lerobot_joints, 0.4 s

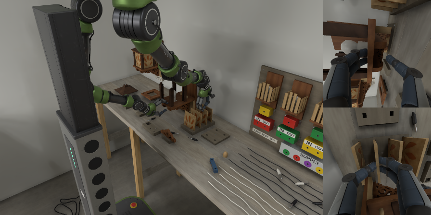R joints -24 40 32 -20 -42 -145, 655 14 925, -11 -1 -99, -99 0 11, 0, tips 0 -8 144, 12 9 146, -12 9 146. L joints -6 -20 84 -10 -23 14, 492 199 915, 99 0 -15, -15 0 -99, 39, tips 0 29 146, 12 -28 146, -12 -28 147. Torso joints 824. Base. Camera -337 -934 1711, 50 71 -50, 81 -59 -3
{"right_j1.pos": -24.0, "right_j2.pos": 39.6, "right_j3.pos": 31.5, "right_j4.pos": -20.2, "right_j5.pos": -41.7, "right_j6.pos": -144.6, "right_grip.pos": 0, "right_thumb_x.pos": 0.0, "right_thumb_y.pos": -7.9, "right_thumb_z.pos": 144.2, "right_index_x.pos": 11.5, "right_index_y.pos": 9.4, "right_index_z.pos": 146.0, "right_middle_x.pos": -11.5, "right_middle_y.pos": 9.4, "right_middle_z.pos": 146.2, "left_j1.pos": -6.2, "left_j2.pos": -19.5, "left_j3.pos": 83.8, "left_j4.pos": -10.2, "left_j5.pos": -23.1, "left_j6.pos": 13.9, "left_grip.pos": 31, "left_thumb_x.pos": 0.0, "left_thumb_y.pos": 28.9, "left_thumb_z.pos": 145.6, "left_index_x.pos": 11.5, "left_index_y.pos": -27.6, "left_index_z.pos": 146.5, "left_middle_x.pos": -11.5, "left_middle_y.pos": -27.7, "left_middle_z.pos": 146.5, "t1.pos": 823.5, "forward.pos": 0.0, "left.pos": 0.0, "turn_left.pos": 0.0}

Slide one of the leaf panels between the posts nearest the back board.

{"right_j1.pos": -24.9, "right_j2.pos": 34.4, "right_j3.pos": 51.0, "right_j4.pos": -16.9, "right_j5.pos": -55.1, "right_j6.pos": -149.3, "right_grip.pos": 0, "right_thumb_x.pos": 0.0, "right_thumb_y.pos": 10.5, "right_thumb_z.pos": 134.2, "right_index_x.pos": 11.5, "right_index_y.pos": -5.5, "right_index_z.pos": 139.1, "right_middle_x.pos": -11.5, "right_middle_y.pos": -6.1, "right_middle_z.pos": 139.6, "left_j1.pos": -6.5, "left_j2.pos": -24.8, "left_j3.pos": 90.7, "left_j4.pos": -9.5, "left_j5.pos": -26.0, "left_j6.pos": 12.2, "left_grip.pos": 19, "left_thumb_x.pos": 0.0, "left_thumb_y.pos": 28.9, "left_thumb_z.pos": 145.9, "left_index_x.pos": 11.5, "left_index_y.pos": -12.1, "left_index_z.pos": 142.8, "left_middle_x.pos": -11.5, "left_middle_y.pos": -12.1, "left_middle_z.pos": 142.8, "t1.pos": 823.2, "forward.pos": 0.1, "left.pos": 0.1, "turn_left.pos": 0.0}
